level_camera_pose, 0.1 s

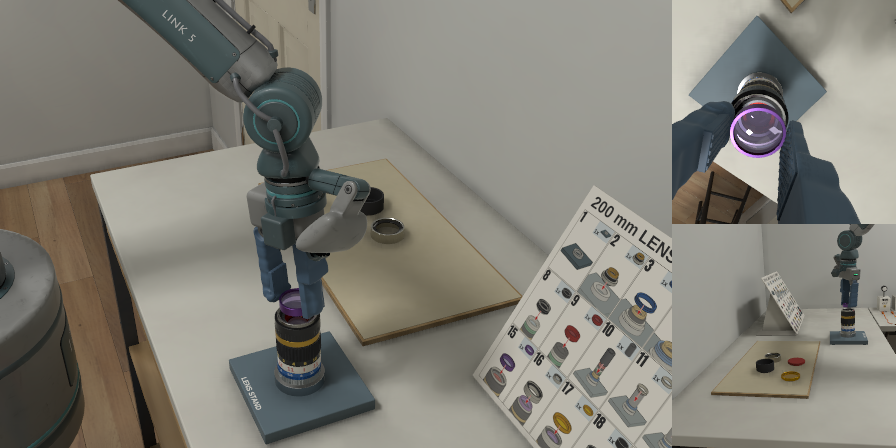R -35 600 777, 9 99 -8, 78 -12 -61, 42. Base. Camera 757, 0 53 85, 100 0 0
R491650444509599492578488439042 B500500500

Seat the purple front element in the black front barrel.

R491650445509599492578488439029
